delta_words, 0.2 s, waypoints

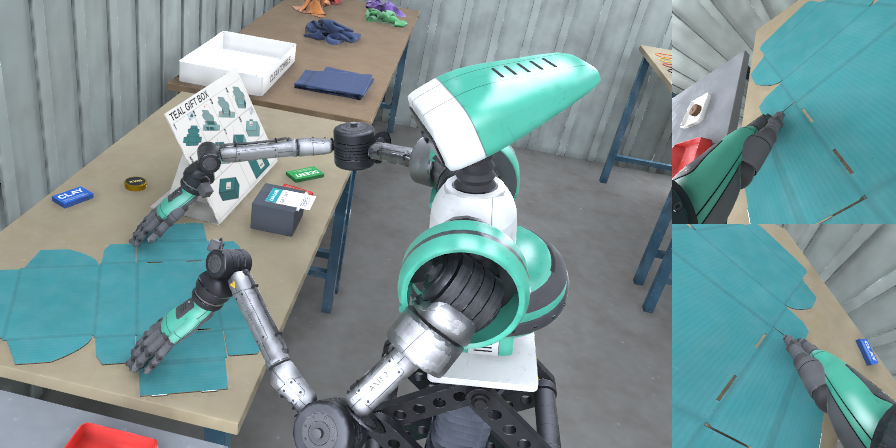R -262 872 1354, 20 98 5, -95 21 -22, 29, tips 56 104 74, 27 144 97, 4 154 102, -18 145 98, -40 123 85. L -168 873 973, 20 98 5, 95 -21 23, 30, tips 55 -104 74, 27 -143 96, 5 -153 102, -18 -145 97, -39 -120 89. Base. Camera 1683, 6 50 86, 99 -12 0

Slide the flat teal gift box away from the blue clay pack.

R right 1 down 2 tipright 1 close 2t500501500i500499501m503496505r500500500l500500500 L right 1 down 4 tipright 1 close 4t500500500i500500500m500508508r500501501l500500500 B495500500
